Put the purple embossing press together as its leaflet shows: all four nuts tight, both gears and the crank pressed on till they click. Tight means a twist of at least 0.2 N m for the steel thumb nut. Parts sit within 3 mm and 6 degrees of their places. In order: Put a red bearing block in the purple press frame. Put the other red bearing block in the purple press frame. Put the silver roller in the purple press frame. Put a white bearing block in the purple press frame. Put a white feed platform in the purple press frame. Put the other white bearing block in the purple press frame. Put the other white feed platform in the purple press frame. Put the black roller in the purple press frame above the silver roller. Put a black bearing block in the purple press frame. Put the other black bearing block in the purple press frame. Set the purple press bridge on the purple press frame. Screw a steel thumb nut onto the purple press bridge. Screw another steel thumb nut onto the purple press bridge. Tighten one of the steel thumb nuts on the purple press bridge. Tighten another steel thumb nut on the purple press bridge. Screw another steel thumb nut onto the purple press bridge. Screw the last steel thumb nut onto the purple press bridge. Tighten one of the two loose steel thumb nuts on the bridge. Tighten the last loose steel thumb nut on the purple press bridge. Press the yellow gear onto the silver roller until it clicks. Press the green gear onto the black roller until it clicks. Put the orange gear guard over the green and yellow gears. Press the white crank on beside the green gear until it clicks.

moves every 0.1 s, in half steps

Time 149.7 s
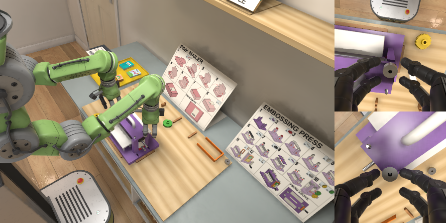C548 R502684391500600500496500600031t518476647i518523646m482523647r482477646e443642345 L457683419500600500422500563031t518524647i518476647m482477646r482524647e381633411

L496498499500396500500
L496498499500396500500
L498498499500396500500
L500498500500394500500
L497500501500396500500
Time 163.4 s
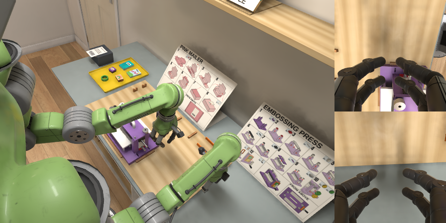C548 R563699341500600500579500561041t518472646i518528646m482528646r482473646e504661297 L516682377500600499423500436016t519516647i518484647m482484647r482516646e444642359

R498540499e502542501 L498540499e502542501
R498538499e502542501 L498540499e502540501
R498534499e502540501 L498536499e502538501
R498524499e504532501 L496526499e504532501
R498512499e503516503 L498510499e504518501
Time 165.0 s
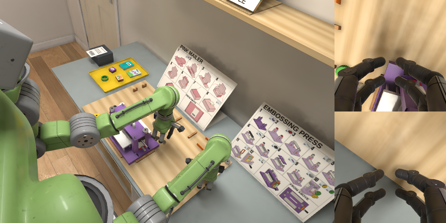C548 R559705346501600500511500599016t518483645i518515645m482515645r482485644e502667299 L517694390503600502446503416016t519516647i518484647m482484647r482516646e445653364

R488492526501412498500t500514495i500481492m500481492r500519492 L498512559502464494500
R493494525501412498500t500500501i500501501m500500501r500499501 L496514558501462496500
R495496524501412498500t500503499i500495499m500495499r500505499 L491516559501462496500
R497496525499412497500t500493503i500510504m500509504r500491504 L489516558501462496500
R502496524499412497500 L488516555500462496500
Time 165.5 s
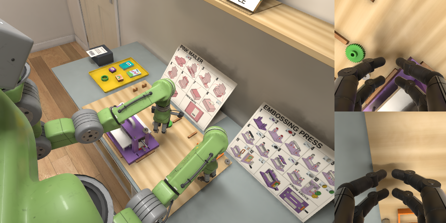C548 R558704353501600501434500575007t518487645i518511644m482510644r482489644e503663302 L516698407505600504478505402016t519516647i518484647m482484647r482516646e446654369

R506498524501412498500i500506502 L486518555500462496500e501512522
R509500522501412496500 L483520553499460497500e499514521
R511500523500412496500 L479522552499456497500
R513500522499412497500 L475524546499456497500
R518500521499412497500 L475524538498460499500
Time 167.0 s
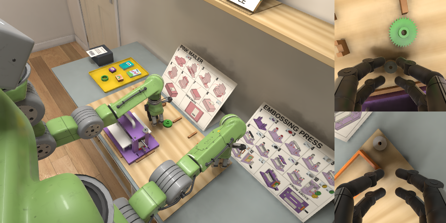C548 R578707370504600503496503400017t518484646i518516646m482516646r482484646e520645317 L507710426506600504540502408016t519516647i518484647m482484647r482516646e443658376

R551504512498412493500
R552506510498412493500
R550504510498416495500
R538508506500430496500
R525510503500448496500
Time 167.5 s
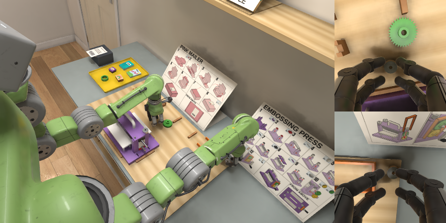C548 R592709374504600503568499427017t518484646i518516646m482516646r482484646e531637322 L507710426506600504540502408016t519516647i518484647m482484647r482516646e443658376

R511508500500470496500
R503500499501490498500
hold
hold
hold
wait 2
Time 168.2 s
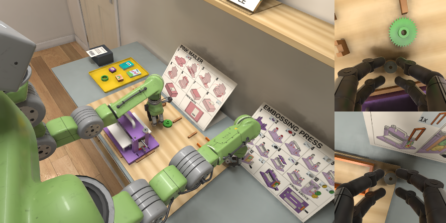C548 R594710374505600504581498441017t518484646i518516646m482516646r482484646e532636323 L507710426506600504540502408016t519516647i518484647m482484647r482516646e443658376

R497496497
hold
R497498497
hold
hold
R499508497 L498508499
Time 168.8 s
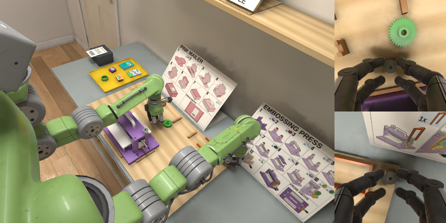C548 R594710374505600504581498441017t518484646i518516646m482516646r482484646e532636323 L508710426506600504540502408016t519516647i518484647m482484647r482516646e443658376

R499518497e502516501 L498516499e503502503
R497522497e502512501 L498522499e504510501
R497520497 L499522497
R499510497 L499512497
hold
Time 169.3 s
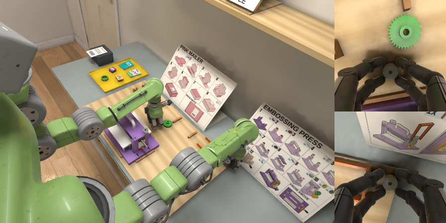C548 R595715374505600504581498441017t518484646i518516646m482516646r482484646e532638323 L508715426505600504540502408016t519516647i518484647m482484647r482516646e443660376

hold
L498498499
R496500499t500502500i500498500m500498500r500502500 Lt500497500i500503500m500503500r500498500
Rt500504500i500496500m500496500r500504500 L498502499t500495500i500505500m500505500r500496500
R496502499t500504500m500496500 Lt500495500i500505500m500506500r500496500
Rt500504500i500496500m500496500r500504500 L498502499t500495500i500505500m500506500r500496500
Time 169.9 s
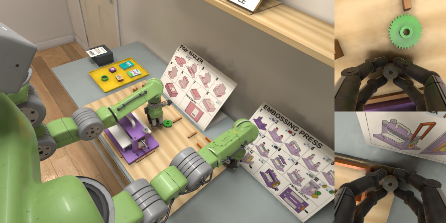C548 R595716374505600504581498441009t518487646i518513646m482512646r482487646e532638323 L507715426506600504540502408006t519511647i518489647m482489647r482512646e443660376

Rt500504500i500496500m500496500r500504500 Lt500495500i500505500m500506500r500496500
Rt500504500i500496500m500496500 Lt500495500i500505500m500506500r500496500
Rt500504500i500496500m500496500r500504500 L499502497t500495500i500505500m500505500r500495500
Rt500504500i500496500m500495500r500504500 Lr500495500
R497498497t500504500i500496500r500504500 L499500497t500498499i500503499m500503499r500499499
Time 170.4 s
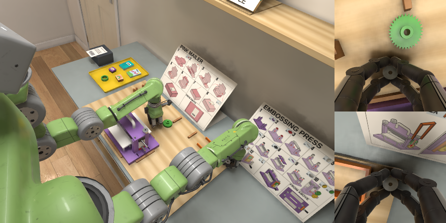C548 R595715374505600504581498441000t518493647i518508647m482508647r482492646e532638323 L507715426506600505540502408000t519506647i518493648m482493648r482508647e443660376

R497488497t500502500i500499500m500498500r500502500 L499486497t500495497i500508496m500508496r500494497
R497478497t500503498i500495497m500495497r500504498 L499472497t500492496i500513494m500513494r500489495
R499480497t500506496i500490495m500490495r500509495 L499474497t500489495i500515492m500515493r500486494
Rt500510495i500485493m500486493r500514493 Li500515493r500487494
R496496499r500513494
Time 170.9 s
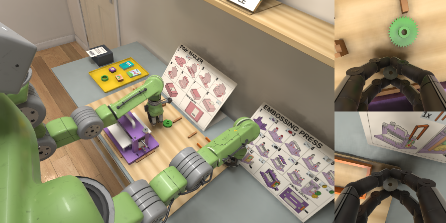C548 R595713374505600504581498441000t519495646i518506646m482505646r482494646e532638323 L507711426506600504540502408000t519505646i518494647m482496646r482507646e443658376

hold
hold
hold
R497492497 L498494499
R497482497e502484501 L496482499e503484503
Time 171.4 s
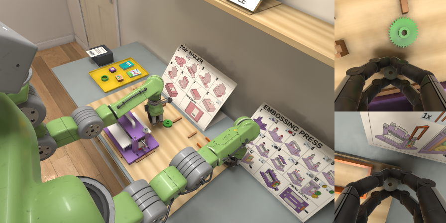C548 R594712374505600504581498441000t519495646i518506646m482505646r482494646e532637323 L508711426506600504540502408000t519505646i518494647m482496646r482507646e443658376

R497466497e502470501 L496466499e503468503
R497450497e502458501 L499452497e505456504
R497446497e502452501 L499446497e505452504
R497450497e502450501 L498448499e505452504
R495454496e502452501 L498454499e505454504
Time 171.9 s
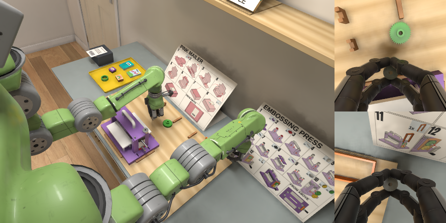C548 R595700374505600504581498441000t519495646i518506646m482505646r482494646e532627322 L507698426506600504540502408000t519505646i518494647m482496646r482507646e443647376

R497452497e502452501 L498454499e505454504
R496452499e502452501 L498454499e503454503
R496462499e503456503 L498462499e503458503
R497478497e503468503 L497478497e504470501
Re504484501 Le504486501
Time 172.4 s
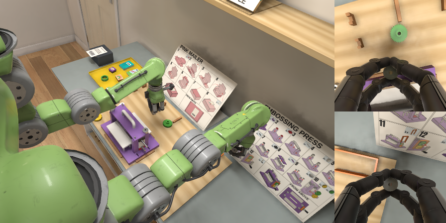C548 R594691374505600504581498441000t519495646i518506646m482505646r482494646e532616323 L507690426505600504540502408000t519505646i518494647m482496646r482507646e443637376

L499498497
hold
hold
hold
R484472498e489516496 L490486498500498500500
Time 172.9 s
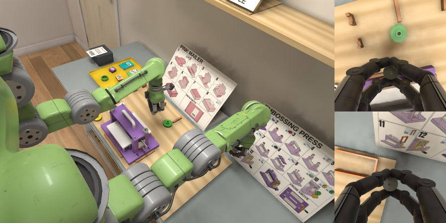C548 R594691374505600504581498441000t519495646i518506646m482505646r482494646e532616323 L507690426505600504540502409000t519505646i518494647m482496646r482507646e443636376

R468448499e474528490 L480474497499494502500e499496502
R441440499501494498500 L466468500497492501500
R416448501501490498500e444532484 L452472504498492499500
R399460501500486500500 L443474509498490499500
R395472502499484502500 L438478511497490501500
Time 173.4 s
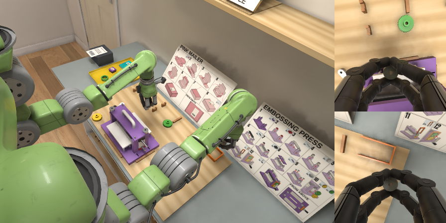C548 R576677375507600506585497447000t519495646i518506646m482505646r482494646e519625317 L496682427505600503547500412000t519505646i518494647m482496646r482507646e437634374

R392482503497484501500 L435484514497490503500e476506502
R392486503497484501500 L436488517497488503500e478514502
R393492501497484503500 L435492514497488503500e478514501
R391494500497484503500e471504492 L435492510497488503500e478510496
R390498502497484503500 L435492502498488506500e477510492
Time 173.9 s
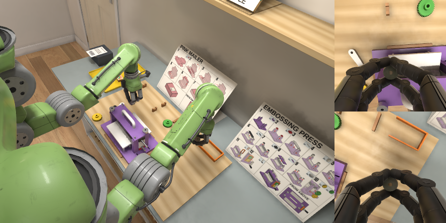C548 R548675375506600505592497460000t519495646i518506646m482505646r482494646e502630311 L479680431503600501557499418000t519505646i518494647m482496646r482507646e430637373

R389500502497484501500 L437492496498490506500e478508490
R391502500497484501500 L447492489499490504500e481510487
R392502503497482503500 L457494484499492504500
R392504503497482503500 L473502486
R394506506497484503500 L487508489499498502500
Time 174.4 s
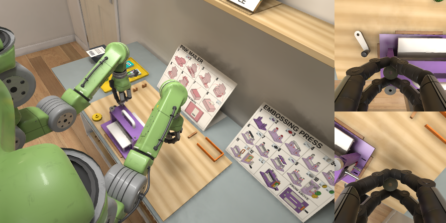C548 R519675376505600504597497475000t519495646i518506646m482505646r482494646e488633306 L468679428501600500562500421000t519505646i518494647m482496646r482507646e424639368

R393508508497484503500
R392508509496482505500
R395510513496484505500
R401510515496486505500 L499500497
R419512517496492505500
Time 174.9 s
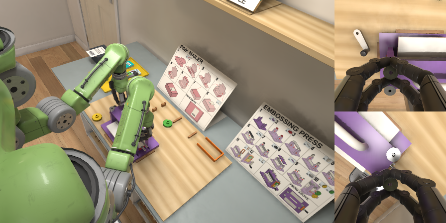C548 R494678379502600502599498487000t519495646i518506646m482505646r482494646e479634305 L467680428500600500562500422000t519505646i518494647m482496646r482507646e424640368

R443514515 L499498497
R471508509
R491502501
hold
hold
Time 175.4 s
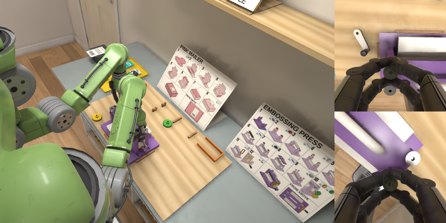C548 R486680382500600500599500488000t519495646i518506646m482505646r482494646e477635307 L467680428500600500562500422000t519505646i518494647m482496646r482507646e424640368

hold
hold
R501498498 L500498496
hold
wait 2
R501504496506498500500 L499500497506500496500
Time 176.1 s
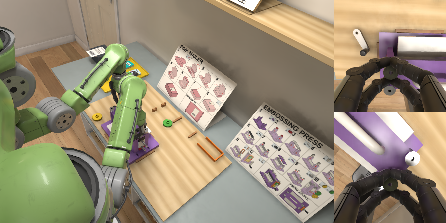C548 R486680382500600500599500488000t519495646i518506646m482505646r482494646e478635307 L467680427500600500562500422000t519505646i518494647m482496646r482507646e424640368

R500508494511498500500 L499504497510500491500
R500510494509500499500 L500508496507500492500
R500510496 L500508496
R501510498 L499508497
R501508498 L500510500
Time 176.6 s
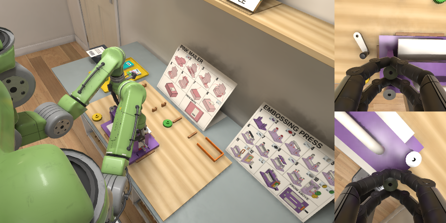C548 R487683382501600506599500489000t519495646i518506646m482505646r482494646e477639304 L467682427505600504562500422000t519505646i518494647m482496646r482507646e422644365

R501506498
hold
Ri500487494 Lt499492496i500513494m500511495r500489495
Rt500507497i500489496m500489496r500510496 L500498496t499494497i500511495m500509496r500491496
Rt500508497i500488495m500489495r500511495 L500498496
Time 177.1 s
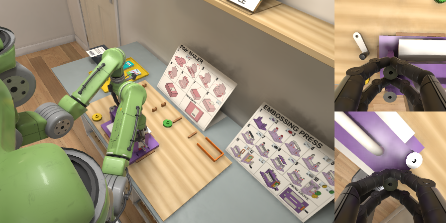C548 R487684382501600506599500489000t519495646i518506646m482505646r482494646e477639304 L467683428505600504562500422000t519505647i518494647m482496646r482507646e422644365

Rt500507497i500490496m500490496r500510496 Lt500493497
R499500497497500501500t500512494i500482491m500483491r500517491 L501500498499500504500t500486493i500520489m500519489r500482490
R498504499491500501500t500520488i500471482m500471482r500529483 L501504498493500508500t500478487i500532479m500531480r500470481
R500504500489524500500t500525483i500464474m500465474r500535475 L503506497492524510500t500472481i500539470m500538471r500463473
R499502497493566502500 L501502496496568505500i500540470m500538471r500463473
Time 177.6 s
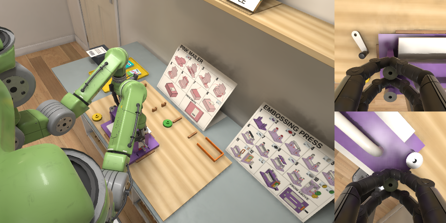C548 R487684382500600501598500483000t519496645i518505646m482505646r482495645e478638307 L468684427500600501557500418000t519502645i518496645m482496646r482506645e424642367

R499502497499596502500t499527481i500461470m500461470r500538471 L499502497499600502500t499472480i500541467m500541466r500459468
R499502497500604500500t499530479i500458466m500458466r500541467 L499500497500610500500t499470477i500544462m500542463r500459466e502506501
R500500496500606500500t499531477i500457463m500457463r500542464 L500500496500612500500e500496500
R499500497500606500500 L501500496500612500500
R499500497500606500500 L501500496500612500500e502500501
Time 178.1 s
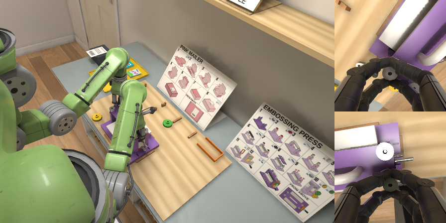C548 R487684382500600500553500415000t519496645i518505645m482503645r482497644e478643308 L467684427500600500474500404000t519502645i518495646m482498645r482504644e424644368

R499500497500606500500m500458464r500540466e501504503 L501500498500610500500
R499500497500606500500 L501500498500610500500e501498503
R499500497500608500500e501502503 L501500496500612500500e500494500
R499500497500606500500e499496502 L500500496500610500500t499473480m500543462
R500500496500606500500 L501500496500612500500e501498503
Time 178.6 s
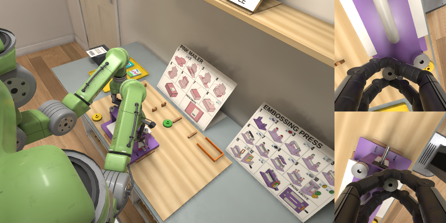C548 R487684382500600500450500414000t519496645i518505645m482503645r482498643e478644308 L467684427500600500402500483000t519499643i518494647m482496646r482504644e424644368

R500500496500606500500r500539467e502498501 L501498496500610500500i500546460
R499500497500606500500r500539467 L501498496500610500500m500544461e501496503
R499500497500606500500e502498501 L501500496500612500500
R499500497500608500500m500457463e500496500 L500498496500612500500i500547459e502500501
R499500497500608500500e500498500 L500498496500612500500e500496500
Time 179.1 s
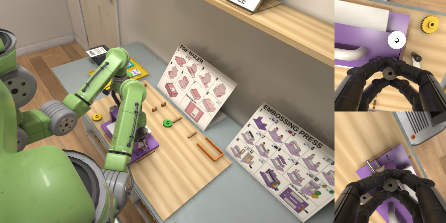C548 R487684382501600500401500484000t519496645i518505645m482505646r482498644e478644309 L468684428500600500427500568000t520499643i518493648m482496646r482504644e424644368

R499500497500606500500e502502501 L500500496500612500500i500547458e500496500
R499500497502606501500m500456461e500502500 L500500496500610500500e500500500
R499500497502606501500e501500498 L500500496500610500500e500500500
R499500497500606500500 L499500497500612500500
R499500497500608500500m500457462e501506503 L499500497500612500500e500506500
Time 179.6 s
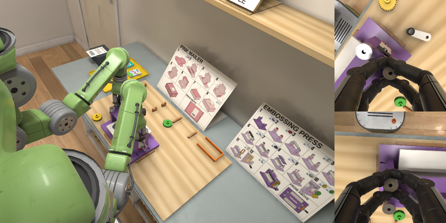C548 R487684382500600500440500580000t518496645i518505645m482505646r482499643e478644309 L468684427500600499531501595000t520499643i518492648m482496646r482504644e424644368

R499500497500606500500e500502500 L499500497501610498500e500502500
R499500497500606500500e501500498 L499500497501610498500i500548458e499500497
R499500497500608500500r500538468e500500500 L499500497500612500500
R499500497500606500500e500500500 L499500497502610501500e503508503
R499500497500606500500 L501498498500586500500
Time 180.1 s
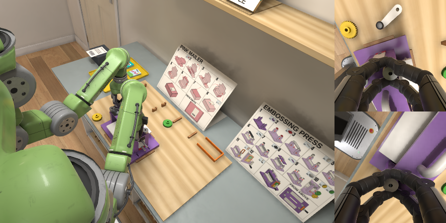C548 R487685382500600500533501594000t518496645i518505645m482506647r482499643e478644309 L468684427500600500597500524000t520499642i518492648m482496646r482504644e424645368

R501500498500606500500m500455461 L501498498500544500500
R501500498501582498500 Lt499476484i500546462m500542465r500461470
R501500498501542498500 Lt499481488i500540471m500536473r500468478
Lt499482490i500538473m500534476r500470480
Lt499482489
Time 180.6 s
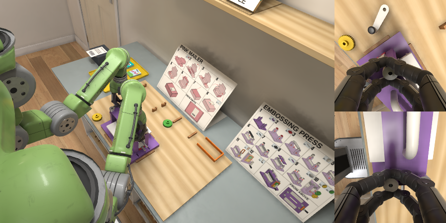C548 R487685382500600500580500561000t518496645i518505645m482507647r482499643e478647309 L468684427500600500600500505000t520500643i518492648m482495647r482504644e424645368

hold
R501498498500498500500t500528480i500460468m500458465r500534473 L499498497500498500500t499484490i500535476m500531478r500472482
R501496498500496500500t500514491i500476485m500474483r500518489 L499496497500496500500t499496496i500520487m500516489r500486492
R501494498500470500500t500496499i500500498m500498496r500496501 L501494498500472500500t499509502i500501496m500498498r500503500
R501494498500428500500t500490501i500509501m500507499r500487503 L501494498500432500500t499514503i500494498m500491500r500510502
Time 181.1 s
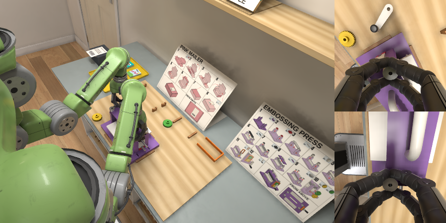C548 R487684382500600500568500573000t519493645i518506645m482508646r482496644e478647309 L468684428500600499598501520000t519504644i518495645m482493646r482506644e424644368

R499496497500400500500t500491502 L501494498503404499500t499513504i500491501
R498498495500390500500m500506501r500491502 L500496496502396501500i500491502m500494501
R497498497502388501500r500496501 L500498496500394500500t500502501e499492497
R499498497502390501500 L499500497500396500500i500499500
R501500498500390500500 L499500497500394500500e500502500
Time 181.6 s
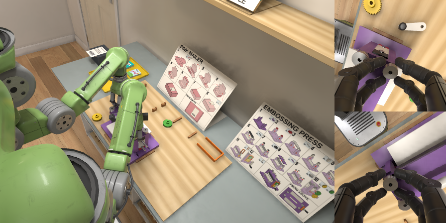C548 R487684382500600500474500597012t519486647i518514646m482514646r482485646e478642308 L468684427500600500539500592014t519515647i518485647m482486647r482514646e424640367

R501500498500390500500e500490500 L499498497500394500500e502506501
R501498498500388500500 L501498498500394500500
R499498497500388500500 L501498498500396500500e500498500
R499498497500390500500e501488498 L499498497500396500500e502504501
R499498497500390500500e500500500 L499498497500394500500e502504501
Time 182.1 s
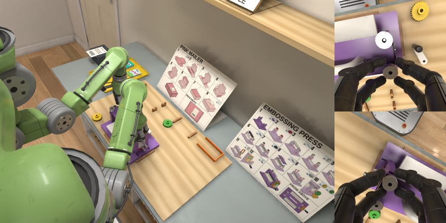C548 R487684382500600500404500528012t519486647i518514646m482514646r482485646e478638307 L468684427500600500446500584013t519515647i518485646m482486647r482514646e423641367

R499500497500390500500e501504503 L499498497500394500500e502500501
R501500498500388500500e499504502 L501498498500394500500e502500501
R501498498500388500500 L501498498500394500500e502502501
R500498496502388501500e500490500 L500498496500394500500e502500501
R500498496502390501500e500500496 L500498496500396500500e500498500
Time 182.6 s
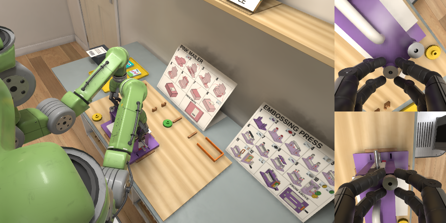C548 R487684382500600500427499432012t519486647i518514646m482514646r482485646e478637307 L468684427500600500400500501013t519515647i518485646m482486647r482514646e423641367

R500500496501390498500e501506498 L500500496500396500500e502502501
R499498497501390498500e499504502 L501498498500394500500e501500503
R499500497500390500500e499504502 L499498497500394500500e502498501
R501498498500388500500e500504500 L499498497500394500500e500498500
R501498498500388500500e500504500 L499498497500394500500e502502501
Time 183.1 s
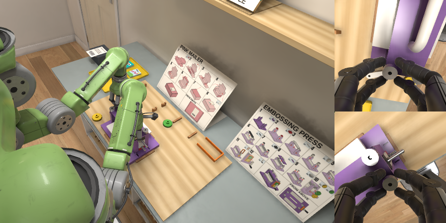C548 R487684382501600500521500402012t519486647i518514646m482514646r482485646e478639307 L468684427500600500443500418013t519515647i518485646m482486647r482514646e423641367

R499498497500390500500e499502504 L501498498500396500500e501502503
R499498497500390500500e499502504 L501498498500396500500e502500501
R499498497502388501500 L499498497500394500500e500500500
R500500496502388501500e500494496 L499500497500394500500e500502500
R500500496500390500500e501502498 L499498497502394501500e500500500
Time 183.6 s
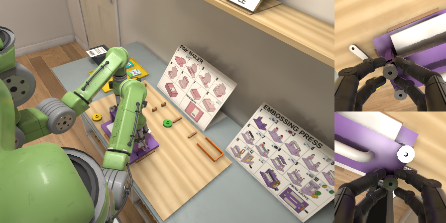C548 R487684382500600500595500468012t519486647i518514646m482514646r482485646e478638307 L468684427500600500536500407013t519515647i518485646m482486647r482514646e423641367

R501500498500390500500e501506503 L500500496502394501500e500498500
R500498500500414500500e501504503 L499498497500396500500e500496500
R501498498500456500500 L501498498500394500500e502494501
L501498498500418500500
L500498496500460500500
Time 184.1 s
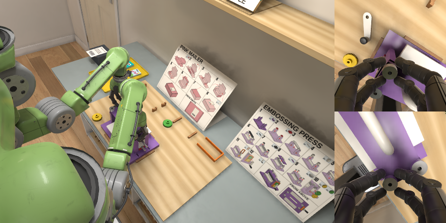C548 R487684382500600500599500517012t519486647i518514646m482514646r482485646e478638307 L468684428500600500593500462013t519515647i518485646m482486647r482514646e423639367

hold
L499498497
hold
Rt500506500i500495500m500496500r500504500 Lt500494500i500505500m500505500r500496500
hold
Rt500506500i500495500m500496500r500505500 Lt500494500i500505500m500505500r500495500
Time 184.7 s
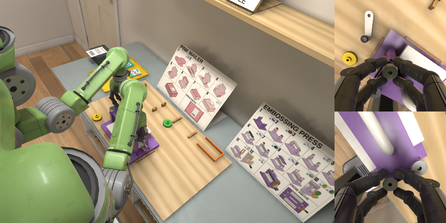C548 R487684382500600500599500516005t519490647i518511647m482512646r482488646e478639307 L468684427500600500594500467006t519510647i518488647m482489647r482512646e423639367

Rt500506500i500495500m500495500r500505500 Lt500494500i500505500m500505500r500495500
Ri500495500r500505500 Li500505500m500505500r500495500
Ri500495500m500495500r500505500 Li500505500m500505500r500495500
Rt500508496i500490495m500491496r500509496 Lt500491496i500511495m500511495r500490496
Rt500521488i500471483m500472484r500528484 Lt500481489i500526485m500526485r500475486
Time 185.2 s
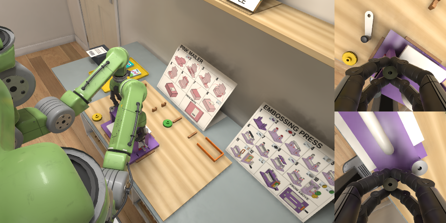C548 R487684382500600500599500516000t519495647i518507647m482507647r482493647e478639307 L468684427500600500594500467000t519505647i518493647m482494647r482506647e423639367

Rt500532478i500457466m500459468r500542467 Lt500478487i500530481m500530481r500471482
R499498497t499534475i500454461m500457463r500544463 Lt499476483i500535475m500536473r500464474
R499498497500522500500e500496500 L500496496500522500500t499477485i500533478m500531478r500469478
R499498497500564500500m500459465 L501496498500564500500i500533477m500532477
R499498497500594500500r500541465 L501498498501594498500t499476484i500535475m500534475r500466475
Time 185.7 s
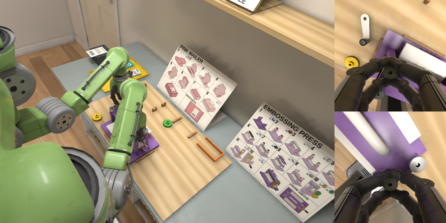C548 R487684382500600500600500495000t519497646i518506646m482504645r482497645e478639307 L468684427499600499585500448000t519502646i518495646m482497645r482504645e424640367

R499498497500604500500 L500498496501606498500t499473481i500539470m500537471r500462471
R499498497500606500500 L500498496500606500500t499470478i500543465m500540466r500459466
R499498497500606500500m500458464 L501498496500606500500t499470477i500543463m500542464r500457464e503502503
R499498497500604500500 L501496498500606500500
R499498497500604500500e499506502 L500496496500606500500r500457463e500502500
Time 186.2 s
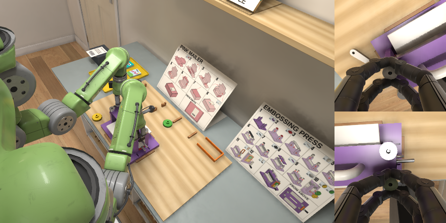C548 R487684382500600500552500415000t519497646i518506646m482504645r482498644e478644309 L467684427500600500504500400000t519501645i518495646m482499644r482504646e424643368

R499498497500606500500 L501498496500604500500e500496500
R500498496500606500500e500498500 L501498496500604500500
R500498496500606500500e500494500 L500498496500606500500e500502500
R499498497500604500500e501492498 L500498496500606500500i500545462
R499498497500606500500i500455462 L500498496500606500500e499496502
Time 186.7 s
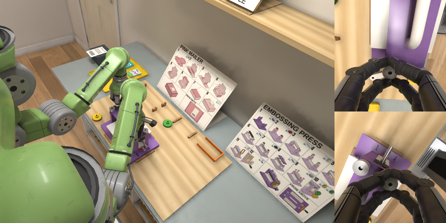C548 R487684382500600500459500409000t519497646i518506646m482505645r482497645e478643308 L467684427500600500420500440000t519502645i518493646m482500644r482505646e424643368

R499498497500606500500e500498500 L501498496500606500500m500539466
R499498497500606500500r500539466 L500498496500606500500e502496501
R500498496500604500500e502498501 L500498496500606500500
R499498497500604500500 L500498496500606500500e502496501
R499498497500606500500e502496501 L500498496500606500500
